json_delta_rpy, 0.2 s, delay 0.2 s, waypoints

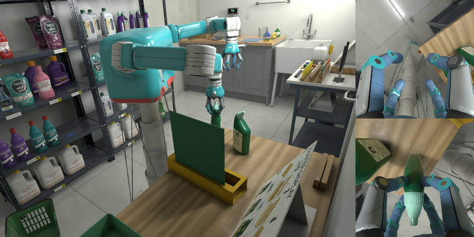R 367 -109 200, 1 0 -100, -71 71 0, 29, tips 0 -23 123, 21 0 123, 0 19 123, -20 0 123. L 437 159 335, 0 -1 -100, 95 -32 0, 55, tips 0 34 123, 34 0 123, 0 -34 123, -35 0 123. Base. Camera 425 -1108 666, -21 87 -44, 98 19 -8

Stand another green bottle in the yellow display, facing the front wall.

{"right": {"position": {"x": -0.3, "y": 0.3, "z": 26.3}, "rotation": {"roll": -0.1, "pitch": 0.4, "yaw": -0.8}, "grip": 0.11, "thumb": {"thumb_x": 0.0, "thumb_y": 13.7, "thumb_z": -6.1}, "index": {"index_x": -18.7, "index_y": -1.0, "index_z": -9.1}, "middle": {"middle_x": 0.0, "middle_y": -15.7, "middle_z": -8.1}, "ring": {"ring_x": 18.6, "ring_y": -1.0, "ring_z": -9.5}}, "left": {"position": {"x": -0.4, "y": 0.1, "z": 0.2}, "rotation": {"roll": 0.3, "pitch": -0.1, "yaw": 0.2}, "thumb": {"thumb_x": 0.0, "thumb_y": 0.7, "thumb_z": -0.3}, "index": {"index_x": -0.2, "index_y": 0.0, "index_z": -0.3}, "middle": {"middle_x": 0.0, "middle_y": -0.4, "middle_z": 0.2}, "ring": {"ring_x": -0.4, "ring_y": 0.0, "ring_z": 0.0}}}
